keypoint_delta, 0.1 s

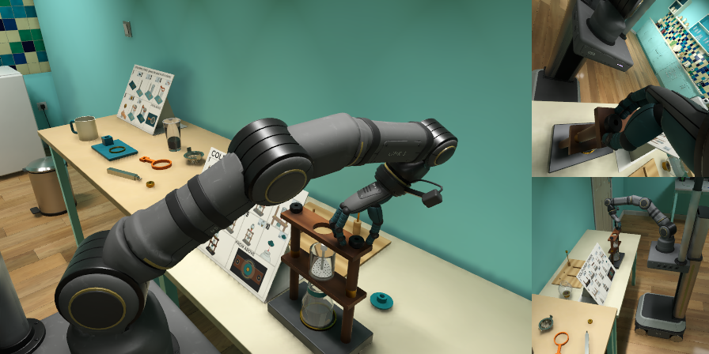R 163 415 586, 0 100 0, -100 0 7, 36, tips 13 15 104, 18 63 105, 4 63 105. Base. Camera 708, -1 44 90, 100 1 0

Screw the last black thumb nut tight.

R499500500493499500511500500t500505500i500496500m500495500 B500500500
